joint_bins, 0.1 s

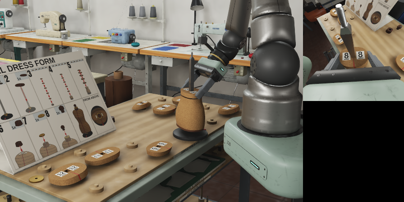R joints 102 23 3 135 53 55 27, 137 -319 160, 69 13 -71, 17 -99 -2, 84. Torso joints 571. Base. Camera 580 881 492, -24 -93 -27, -97 25 -1

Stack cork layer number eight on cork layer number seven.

128 128 128 128 128 128 128 177 128 128 128 128
